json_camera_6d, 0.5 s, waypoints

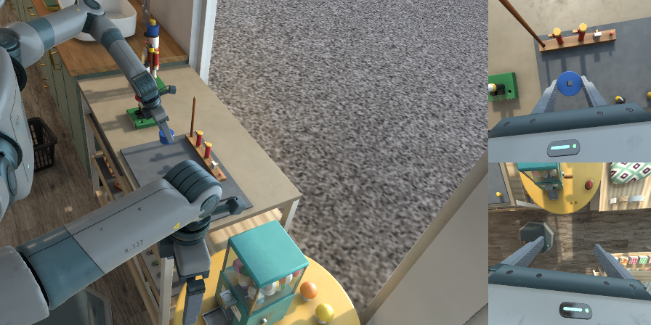R -118 228 749, -16 72 67, 33 68 -66, 128. L -303 -111 1563, 14 60 79, 51 64 -57, 57. Base. Camera 1168, 16 -73 -67
{"right": {"position": [-0.118, 0.228, 0.749], "rotation": [0.931, -0.111, 0.347, 0.326, 0.680, -0.657], "gripper": 0.128}, "left": {"position": [-0.303, -0.111, 1.563], "rotation": [0.848, -0.484, 0.217, 0.512, 0.639, -0.574], "gripper": 0.057}, "base": [0.000, 0.000, 0.000]}

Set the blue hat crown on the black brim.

{"right": {"position": [-0.118, 0.228, 0.749], "rotation": [0.932, -0.111, 0.346, 0.325, 0.680, -0.657], "gripper": 0.128}, "left": {"position": [-0.356, -0.310, 1.551], "rotation": [0.848, -0.483, 0.218, 0.513, 0.641, -0.571], "gripper": 0.047}, "base": [0.000, 0.000, 0.000]}
